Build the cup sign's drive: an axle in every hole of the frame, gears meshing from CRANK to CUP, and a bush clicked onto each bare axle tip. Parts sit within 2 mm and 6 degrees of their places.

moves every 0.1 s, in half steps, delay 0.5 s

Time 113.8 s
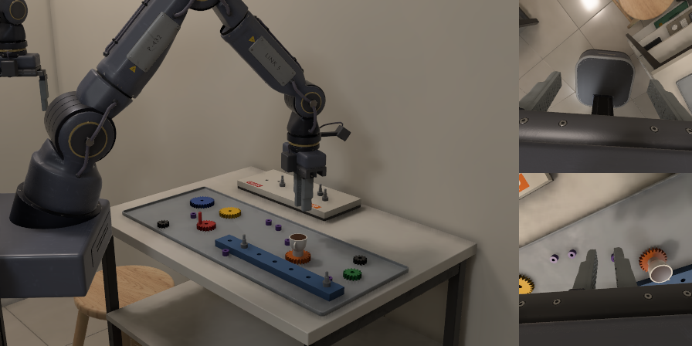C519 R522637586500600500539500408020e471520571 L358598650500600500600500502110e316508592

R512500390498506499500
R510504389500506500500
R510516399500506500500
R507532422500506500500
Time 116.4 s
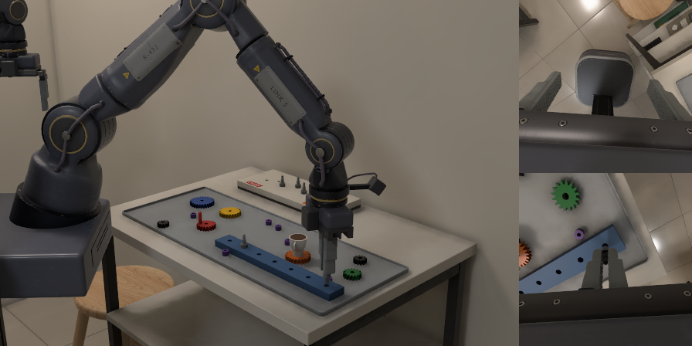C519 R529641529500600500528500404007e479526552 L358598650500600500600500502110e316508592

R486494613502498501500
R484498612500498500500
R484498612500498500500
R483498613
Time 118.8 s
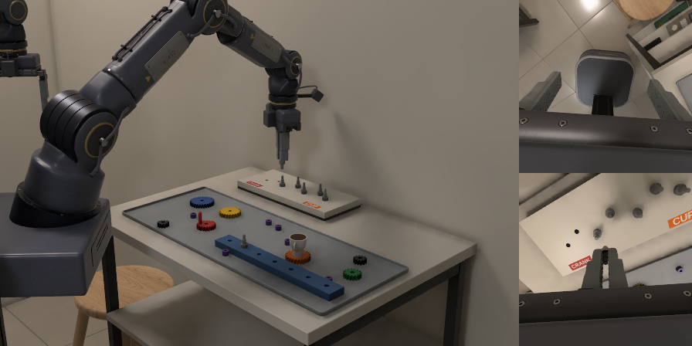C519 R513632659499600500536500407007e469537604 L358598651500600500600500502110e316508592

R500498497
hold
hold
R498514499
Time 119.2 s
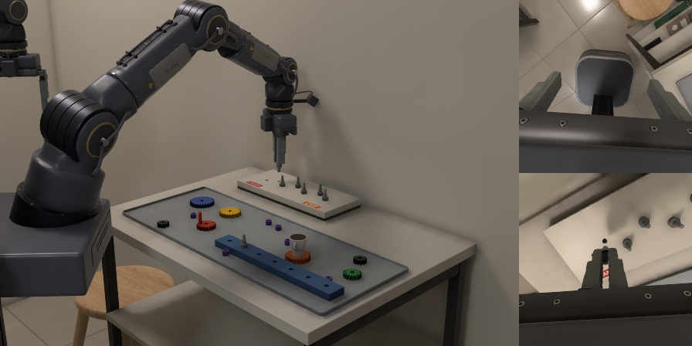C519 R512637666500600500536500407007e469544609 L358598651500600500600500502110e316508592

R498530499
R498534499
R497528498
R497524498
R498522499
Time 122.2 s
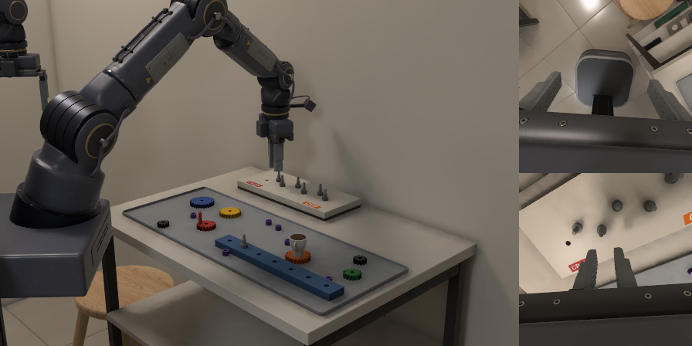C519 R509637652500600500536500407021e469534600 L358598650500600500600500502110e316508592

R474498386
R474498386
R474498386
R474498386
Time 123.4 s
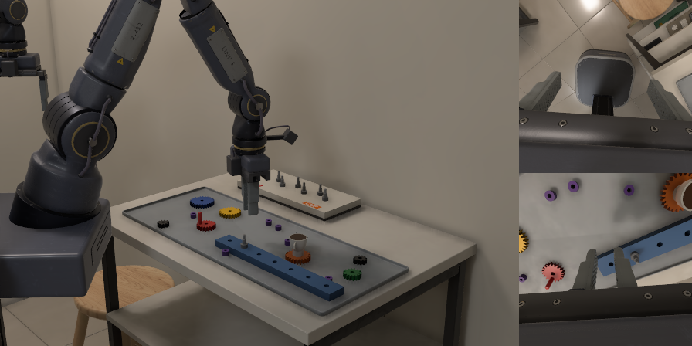C519 R494637581500600501536501407021e459510565 L358598651500600500600500502110e316508592

hold
hold
hold
R498500499500500500479
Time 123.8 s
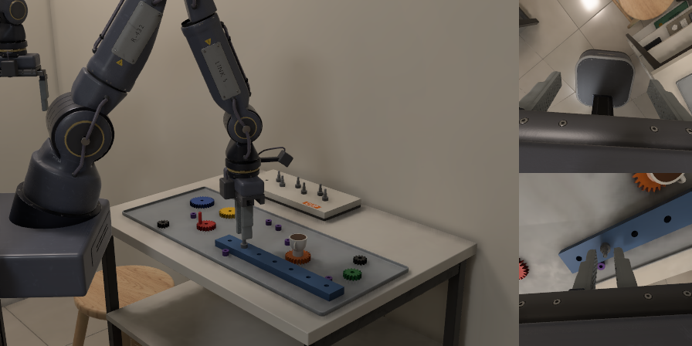C519 R491646570500600500536501407021e464514565 L358598651500600500600500502110e316508592

R498500499
hold
hold
hold
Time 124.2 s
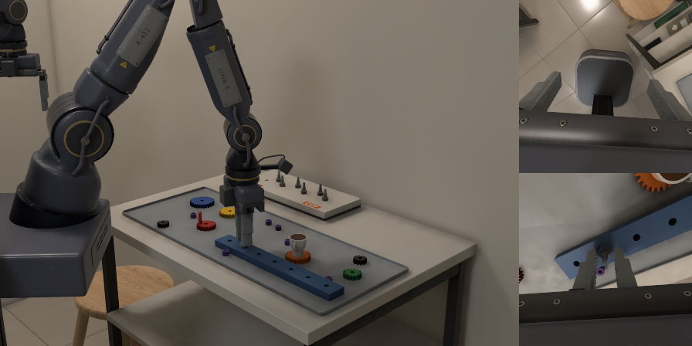C519 R491648570500600500536500407021e466515566 L358598651500600500600500502110e316508592

hold
R498486499
R498468499
R500452510
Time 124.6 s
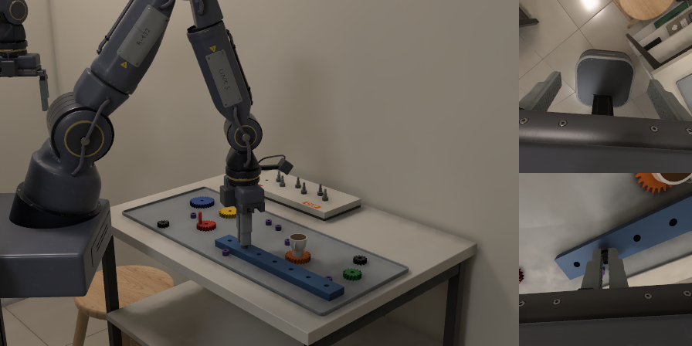C519 R491648570500600500536500407007e466515566 L358598651500600500600500502110e316508592

R503444532
R506454561
R509470586
R513486601
R513494607
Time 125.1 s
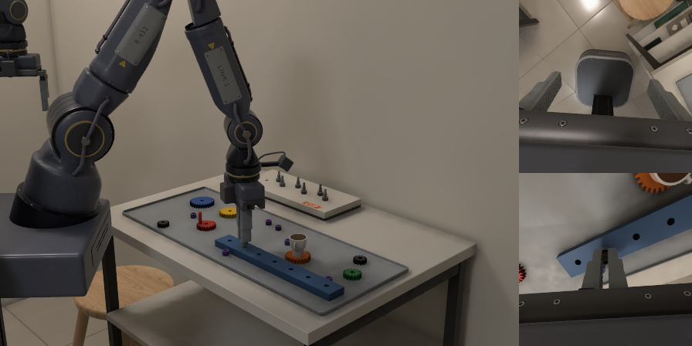C519 R491644570500600500536500407006e461512564 L358598651500600500600500502110e316508592

R512498605
R512500605e522524543
R512498605
R512498605
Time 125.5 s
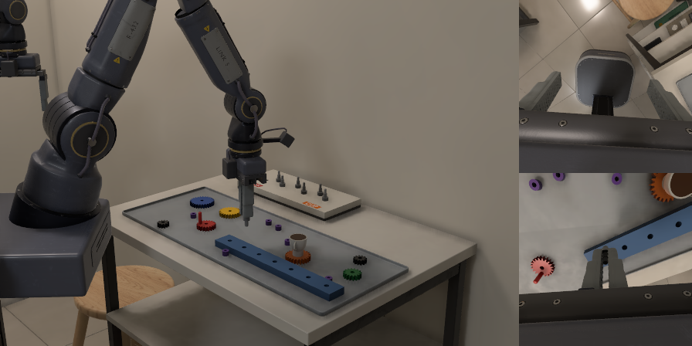C519 R493637582500600500536500407006e458510565 L357598651500600500600500502110e316508592

R511498603
R512500605
R512498605
R513498604
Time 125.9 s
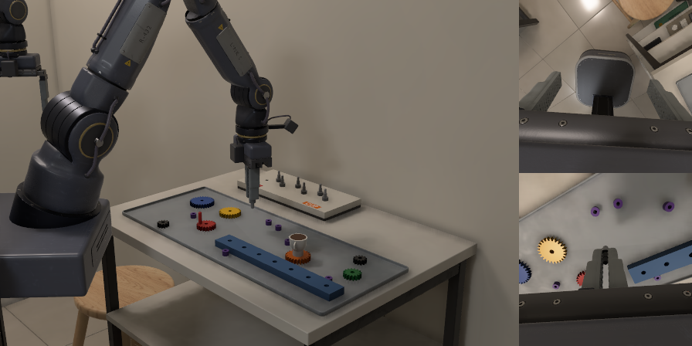C519 R496636604500600500536500407006e461514574 L358598651500600500600500502110e316508592

R512498605
R511498603
R511498603
R512500595
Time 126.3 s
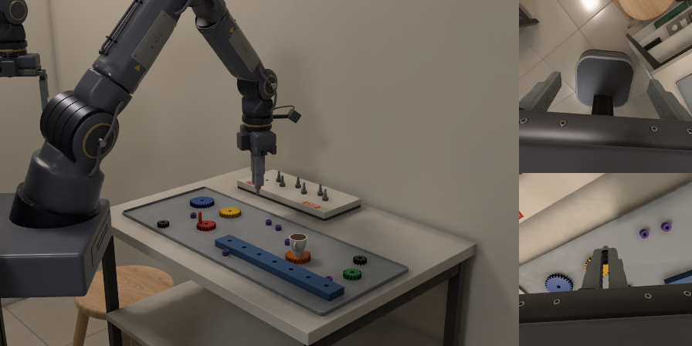C519 R499636627500600500536500407006e465520585 L358598651500600500600500502110e316508592

R510502581
R506504563
R505504536
R501500516
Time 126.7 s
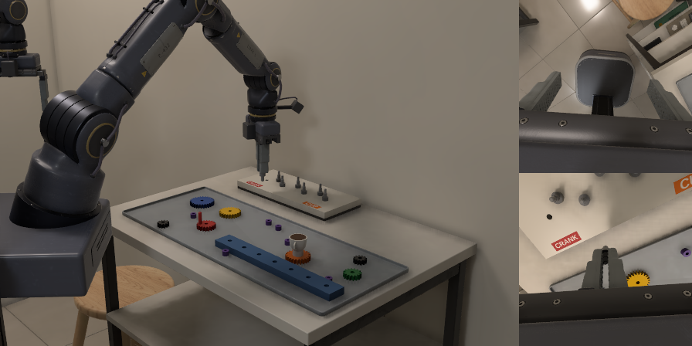C519 R502636649499600500536500407006e466529598 L358598651500600500600500502110e316508592

hold
hold
hold
R497514498
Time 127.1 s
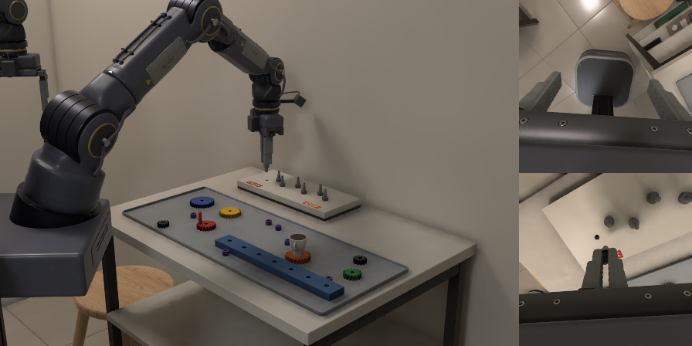C519 R504637667499600500536500407006e467540609 L358598651500600500600500502110e316508592

R497530498
R497536498
R500528497
R500526497
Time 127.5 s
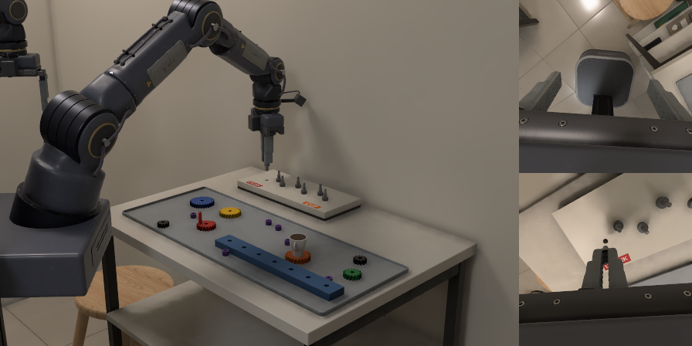C519 R504637669500600500536500407006e467542610 L358598650500600500600500502110e316508592

R498520496
R497512498
hold
hold
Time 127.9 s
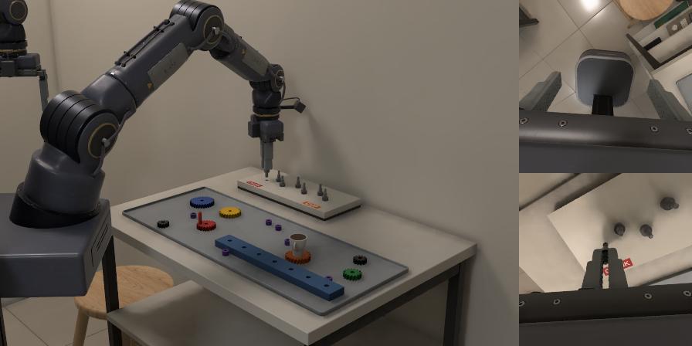C519 R504643669500600500536500407006e467545612 L358598651500600500600500502110e316508592

R498500499500498500540
R498500499500498500540
R498500499500500500540
R498500499500500500540
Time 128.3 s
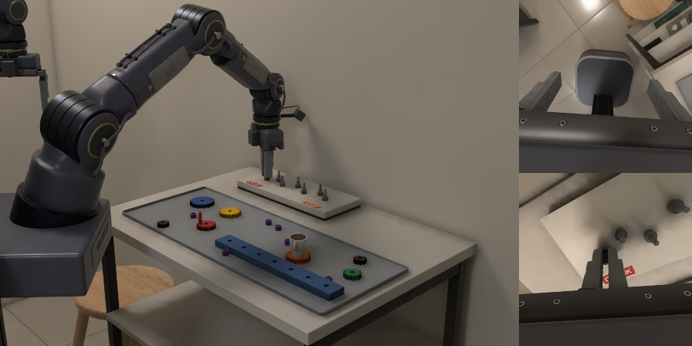C519 R504647669500600500536500407006e468547613 L358598651500600500600500502110e316508592

R498498499500500500540
R500496497500500500533
hold
hold
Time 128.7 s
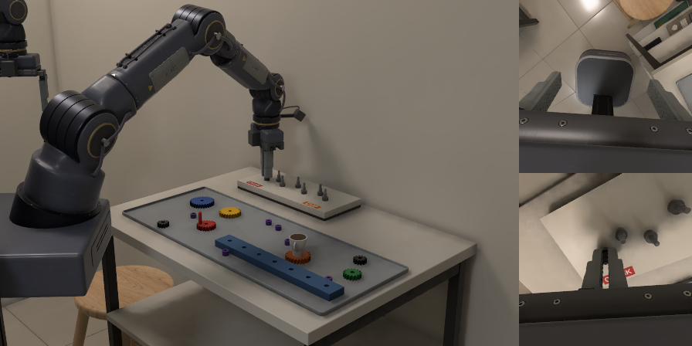C519 R504647669500600500537500407006e468547613 L358598650500600500600500502110e316508592

R498492499
R498472499
R495452494
R480454467e496452469
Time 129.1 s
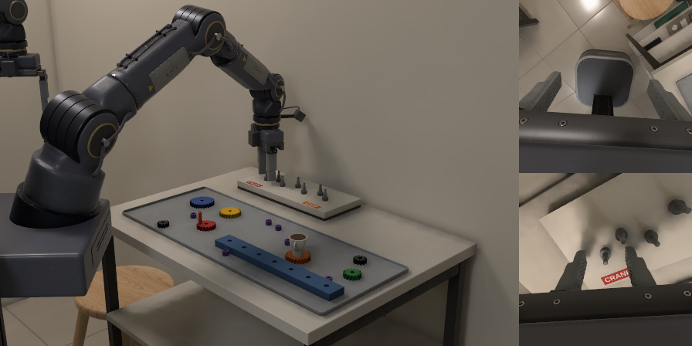C519 R504647669500600500537500407055e468547613 L358598651500600500600500502110e316508592

R465466437500498500500
R452480412500496500500
R446490400500496500500
R443496395500496500500
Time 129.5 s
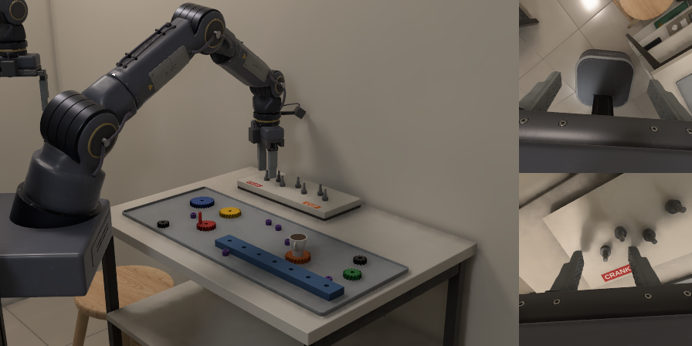C519 R504643668500600500537500407056e467544611 L358598651500600500600500502110e316508592

R442498392
R442498392500496500500
R442498392499496502500
R441498393499496502500
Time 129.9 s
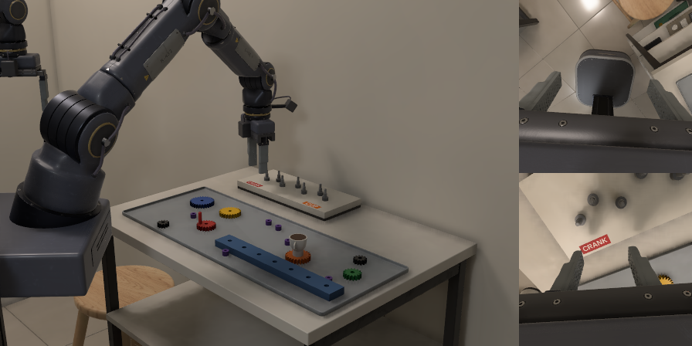C519 R497638655500600500538500408056e466533603 L358598650500600500600500502110e316508592

R443500395
R446502400498496499500
R451508406
R461516429499496502500
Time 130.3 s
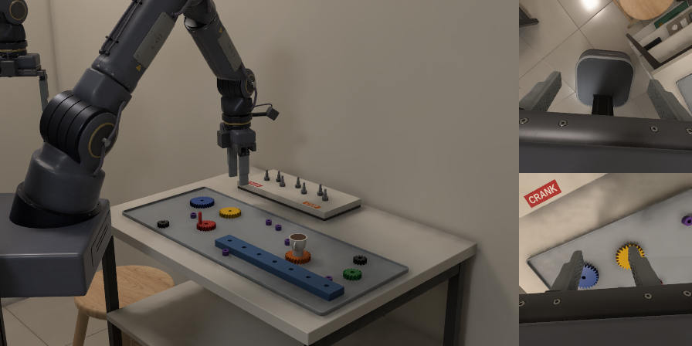C519 R485638633500600501541501409056e461520591 L358598651500600500600500502110e316508592

R473522453
R487516477
hold
hold
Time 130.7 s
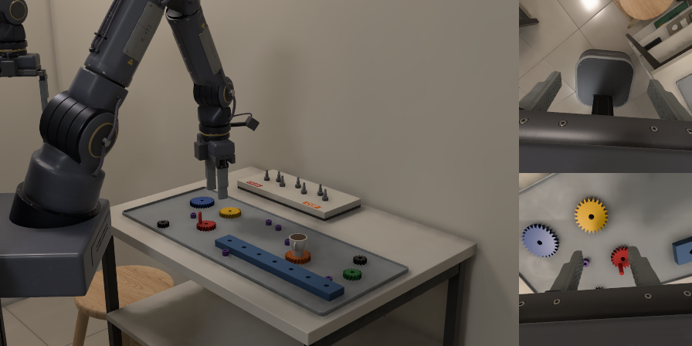C519 R474638612500600500543500410056e457512579 L358598650500600500600500502110e316508592

hold
R498516499
R498534499
R500542497
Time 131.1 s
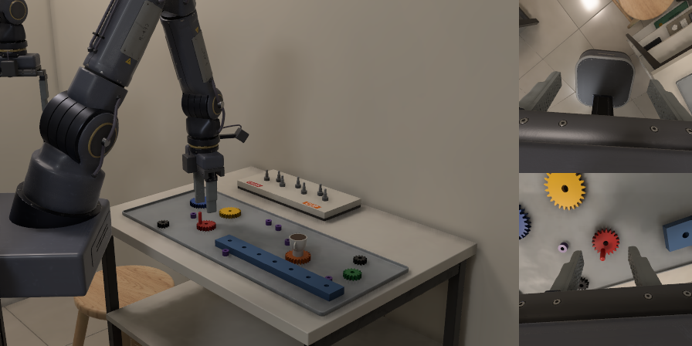C519 R469642604499600500544500410056e456511577 L358598651500600500600500502110e316508592

R500540497
R498532499501500498500
R498524499
R498512499
hold
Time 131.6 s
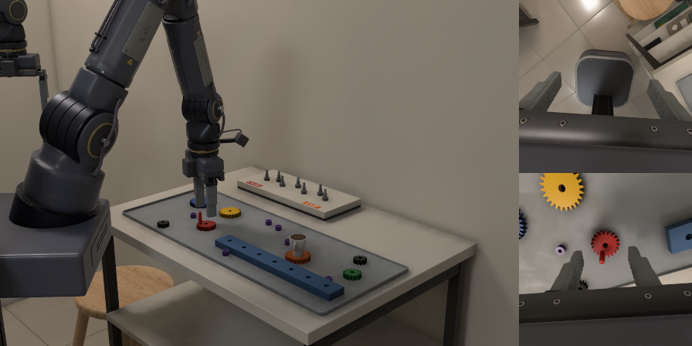C519 R469646604499600500544500410056e458513580 L358598650500600500600500502110e316508592

hold
hold
R498498499500500500460
R498498499500500500460
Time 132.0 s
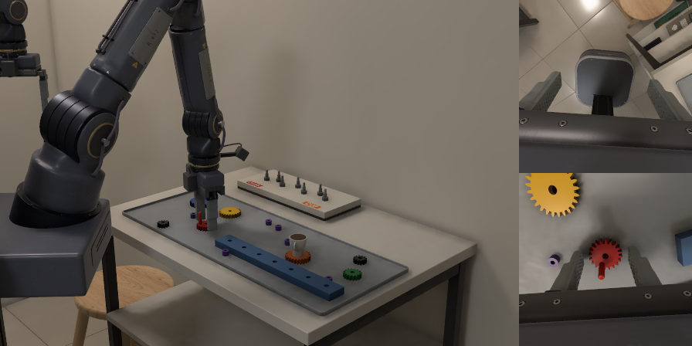C519 R469653604500600500544500410056e461518587 L358598651500600500600500502110e316508592

R498498499500500500460
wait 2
R498498499500500500460
R498498499500500500490
R498498499500500500490
R500492497500500500490
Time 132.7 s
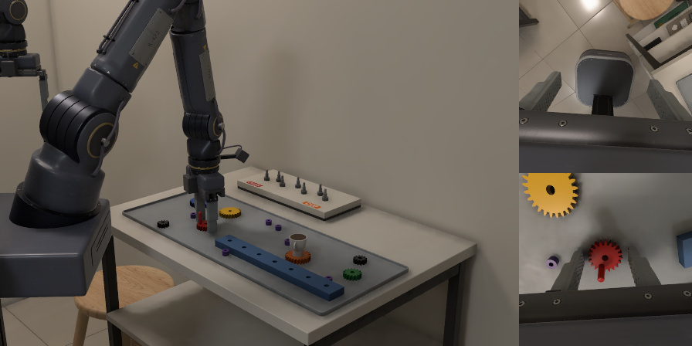C519 R469654604500600500544500410048e461519588 L358598651500600500600500502110e316508592

R500478497
R500456503
R506432515
R520428536
R536442564
R549462584
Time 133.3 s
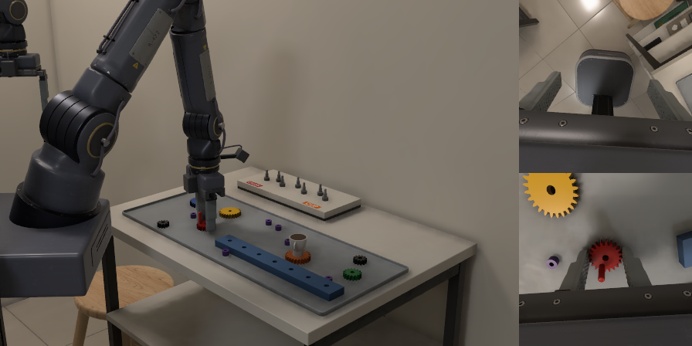C519 R470653604500600500544500410042e461518587 L358598651500600500600500502110e316508592

R555482596
R556494597e528536549
R556498597
R557498595
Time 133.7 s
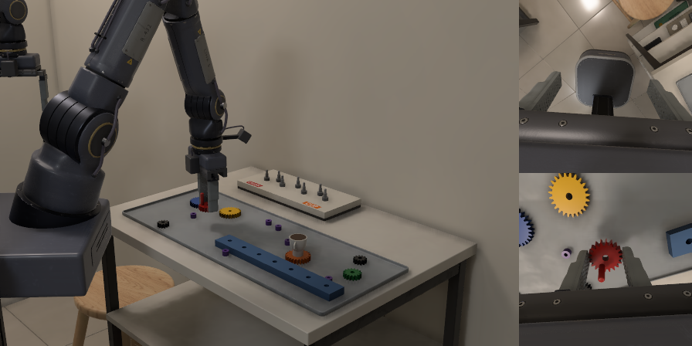C519 R472642608500600500544500410042e456512578 L357598650500600500600500502110e316508592

R556498597
R558498598
R556498597
R556498594
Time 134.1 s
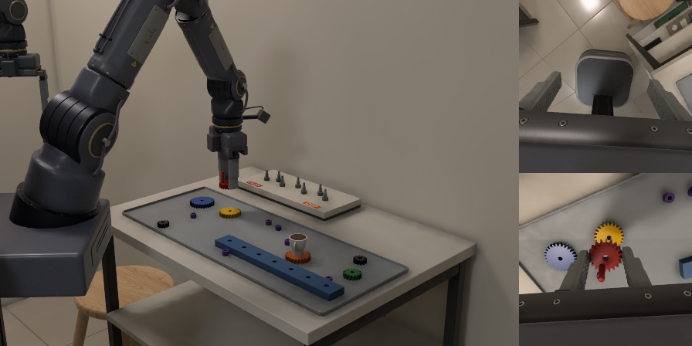C519 R483637627499600499544500410042e460516585 L358598651500600500600500502110e316508592

R551500591
R544502577
R534504557
R523502536
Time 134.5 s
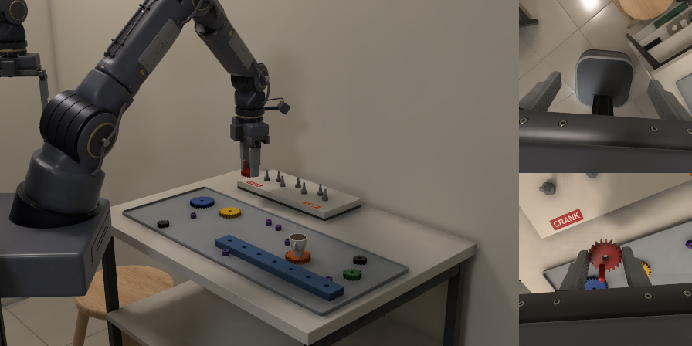C519 R495637648499600499544500410042e465527597 L358598651500600500600500502110e316508592

R509500515
hold
hold
hold
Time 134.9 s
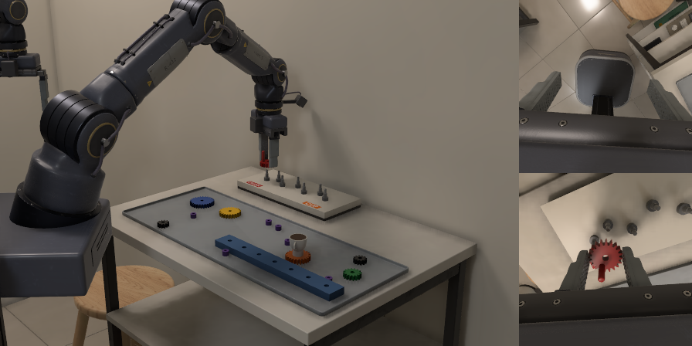C519 R507638668499600499544500410042e469545611 L358598651500600500600500502110e316508592

R488498493
R477500487
R473502486
R479504488
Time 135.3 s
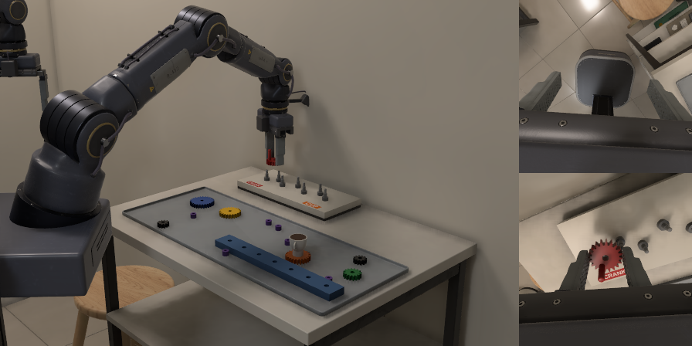C519 R509638671500600500544500410042e469547612 L358598650500600500600500502110e316508592

R486508492
R492512494
R497514498
R498518499
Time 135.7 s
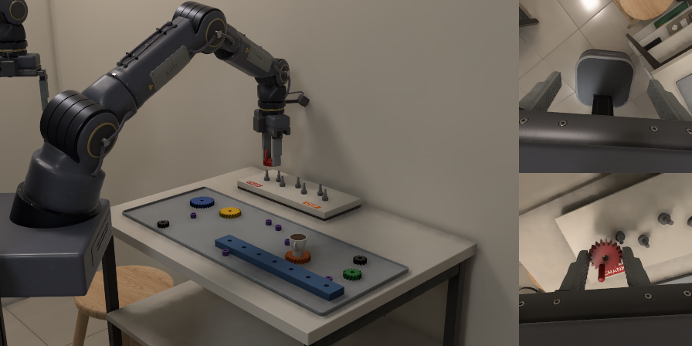C519 R506639670500600500544500410042e468545611 L358598651500600500600500502110e316508592

R498518499
R500514497
R500508497
R497502498
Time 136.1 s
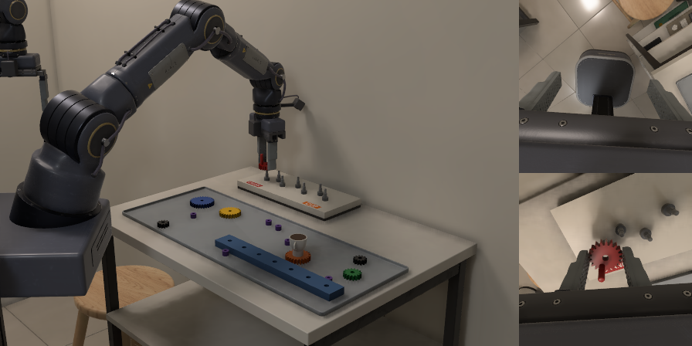C519 R504641669500600500544500410042e468544611 L358598651500600500600500502110e316508592

hold
hold
hold
R498506499
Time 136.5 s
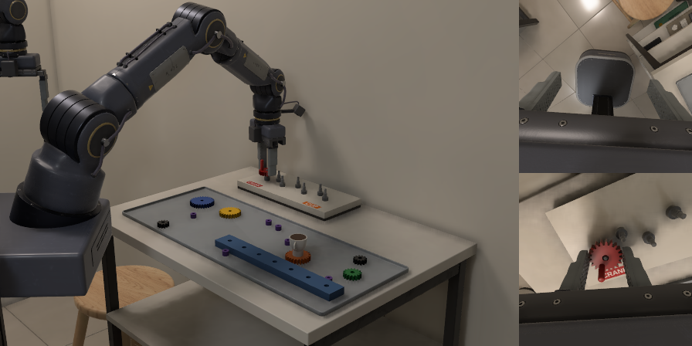C519 R504645669500600500544500410042e468546612 L358598651500600500600500502110e316508592

R498512499
hold
R500500497
hold
hold
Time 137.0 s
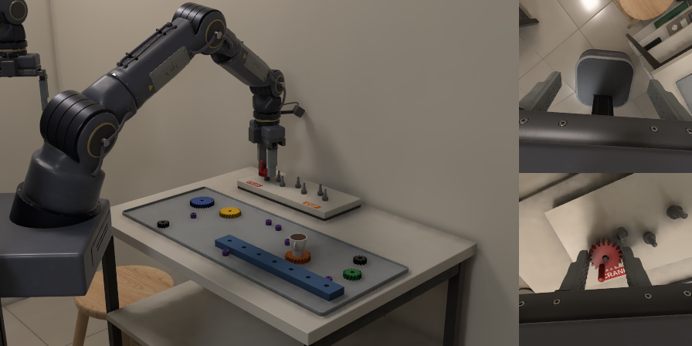C519 R504645669500600500544500410042e468546612 L358598651500600500600500502110e316508592

R498500499500500500510
R498500499500500500507
hold
hold
R498486499
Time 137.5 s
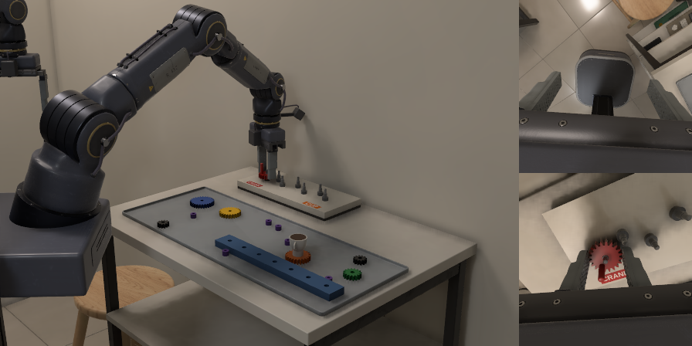C519 R504647669500600500544500410042e469547612 L358598651500600500600500502110e316508592

R497466498
R497452498
R498448496
R487454485500498500500
R465464463500496500500
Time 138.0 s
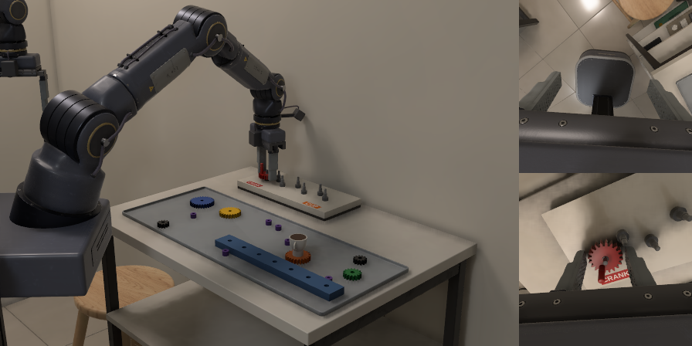C519 R504647669499600500544500410049e469547612 L358598651500600500600500502110e316508592

R444474441500494500500
R430484428500494500500
R425492421500494500500e479436446
R423496420500496500500
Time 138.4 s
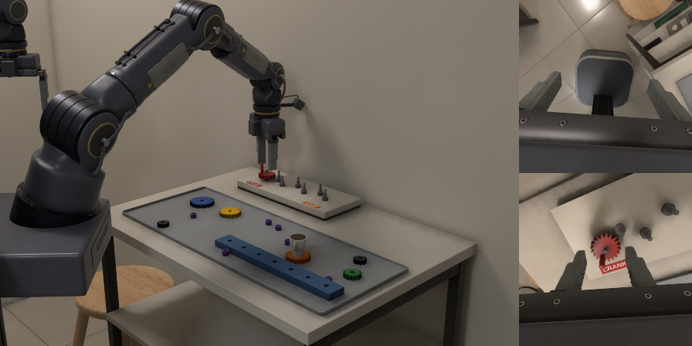C519 R504638669500600500544500410049e467541609 L358598651500600500600500502110e316508592

R424498418500496500500
R423498417500494500500
R423498417499494502500
R420498417497494500500
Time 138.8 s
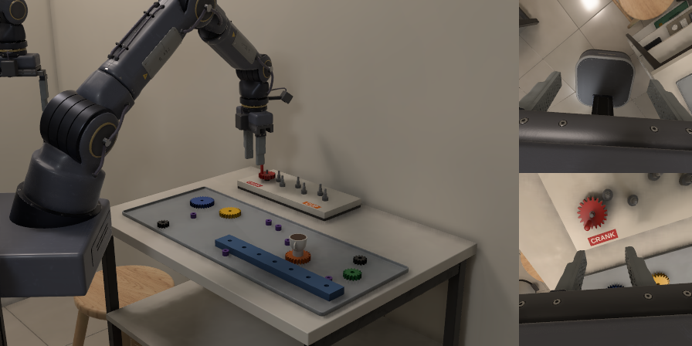C519 R494634658500600500548500412049e463530602 L358598650500600500600500502110e316508592

R420498417498494499500
R423498417500494500500
R423502417499496502500
R425506421499496502500
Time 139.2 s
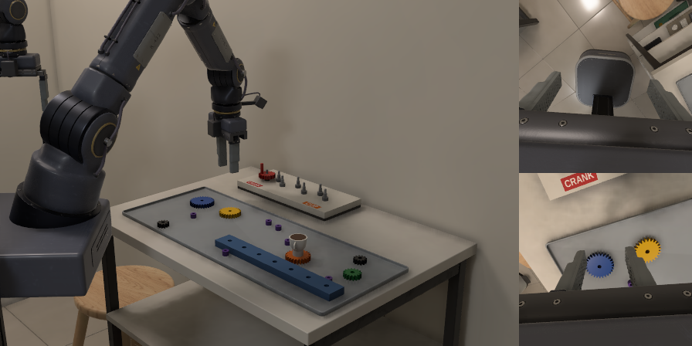C519 R479633642500600501551501414049e458518591 L358598651500600500600500502110e316508592

R431520426500494500500
R439540435500494500500
R456552453
R474552475499496502500
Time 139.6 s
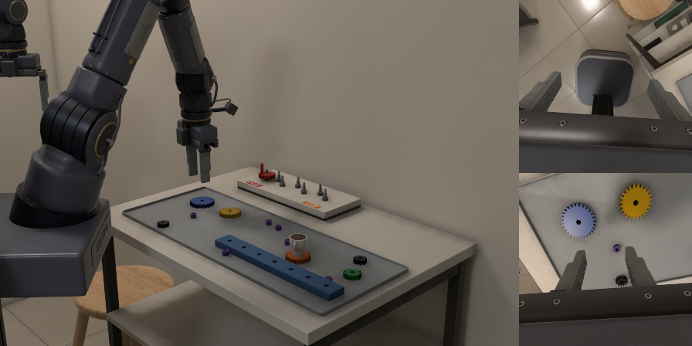C519 R460633623500600500555500416049e451509579 L358598651500600500600500502110e316508592

R490538490
R496518495500498500500
hold
hold
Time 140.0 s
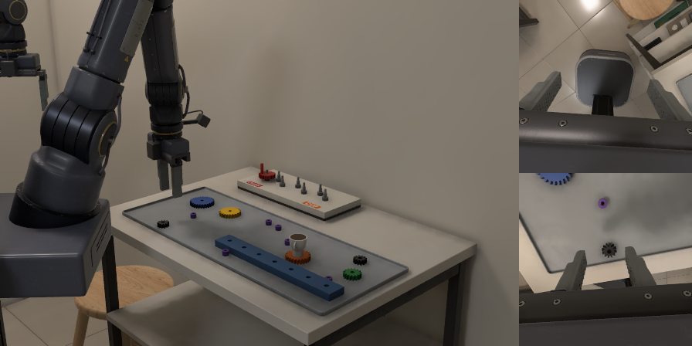C519 R448638610500600500558500418049e449508577 L357598650500600500600500502110e316508592

hold
hold
hold
R500500500
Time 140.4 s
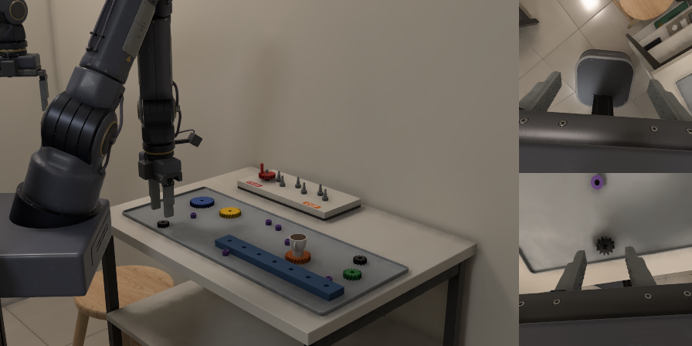C519 R445646607500600500559500419049e448511588 L358598651500600500600500502110e316508592

hold
R500500500
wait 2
R498518499500494500491
R498534496500490500500
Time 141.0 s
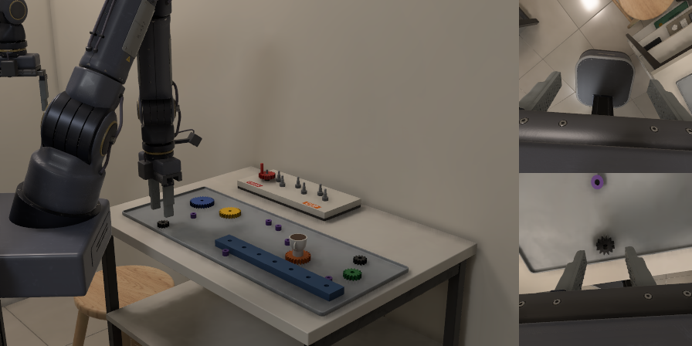C519 R445646607500600500559500419049e448512588 L357598651500600500600500502110e316508592

R498538499500488500500
R498526499500488500500
hold
R498504496
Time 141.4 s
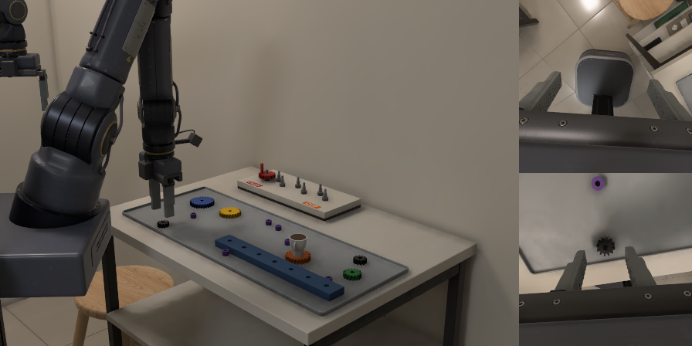C519 R445646607500600500559500420049e449512588 L357598651500600500600500502110e316508592

hold
hold
R498498499501500498460
hold
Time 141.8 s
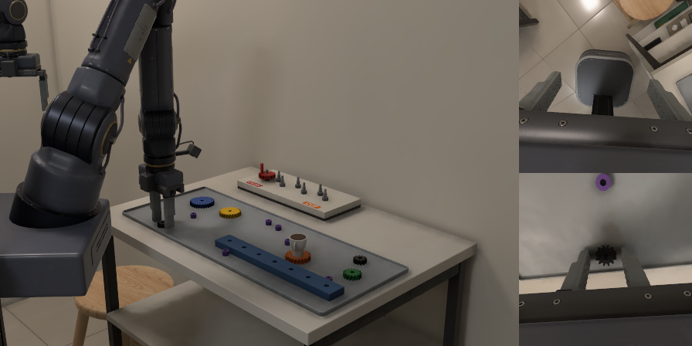C519 R445654607500600499566500425040e448517599 L358598651500600500600500502110e316508592

R498498499
hold
hold
hold
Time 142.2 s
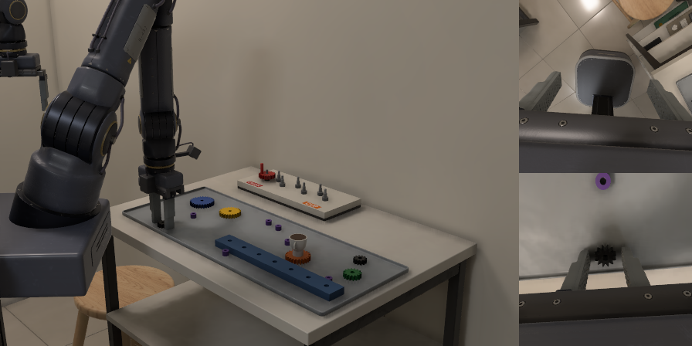C519 R445654607500600500566500425040e447517599 L358598651500600500600500502110e316508592

R498496499
R498484499
R501470498500502500500
R509446507500514500500
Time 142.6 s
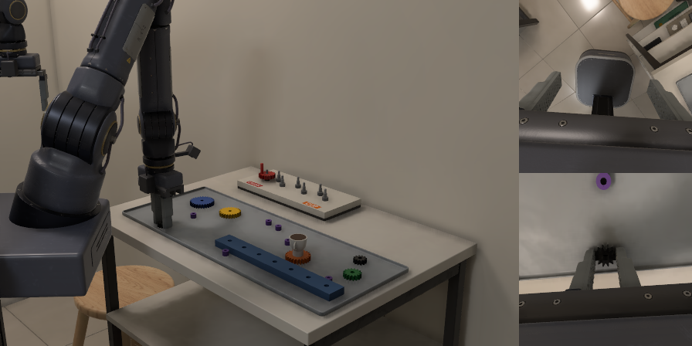C519 R445654607500600500566500425026e446517600 L358598651500600500600500502110e316508592

R522428517500526500500
R545432537500532500500
R567452554500532500500
R581476568500534500500e525514504
R587490573500534500500
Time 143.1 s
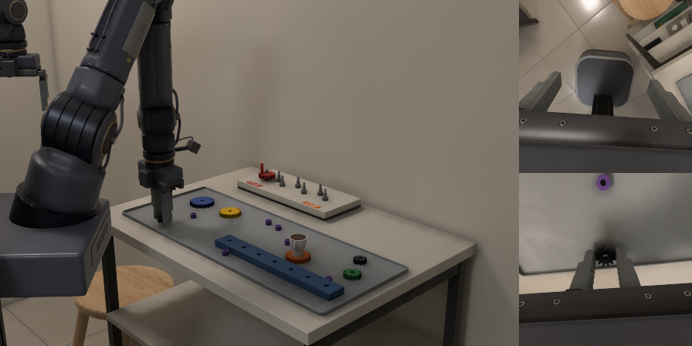C519 R445650607500600500565500424026e448515595 L357598651500600500600500502110e316508592

R587498570500532500500
R587498570501532498500
R590500573501534498500
R589500574501534498500
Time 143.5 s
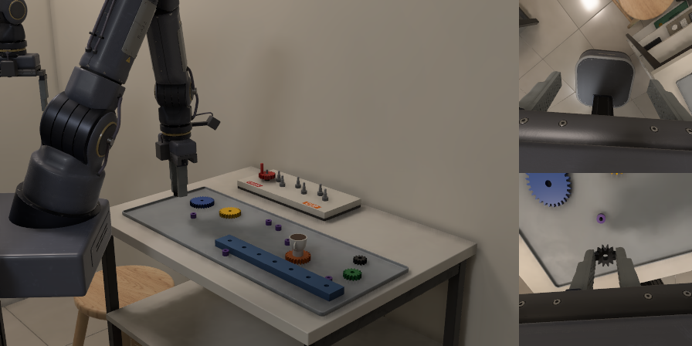C519 R456637616500600500546500411026e451509579 L357598650500600500600500502110e316508592

R586498572501534498500
R587496573501534498500
R587498573503534500500
R586498572503532500500
